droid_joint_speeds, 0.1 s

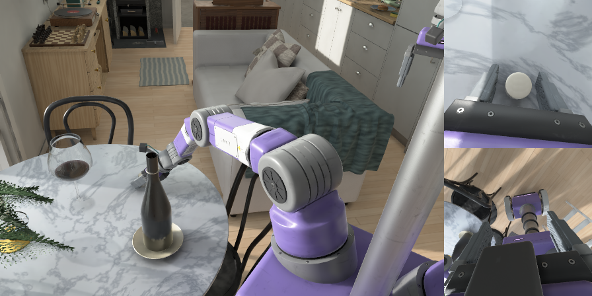R joints -45 33 -12 74 -10 84 36, 427 45 526, 0 0 -100, 0 -100 0, 94. L joints 63 78 -10 45 -87 27 -62, 223 803 24, -18 69 -71, 97 25 0, 63. Torso joints 342. Camera -471 19 835, 71 45 -55, 56 -83 4

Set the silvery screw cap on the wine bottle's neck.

[0.00, 0.00, 0.00, 0.00, 0.00, 0.00, 0.00, 0.00, 0.03, -0.01, 0.07, -0.02, 0.08, 0.01, -0.14, 0.33, 0.000]
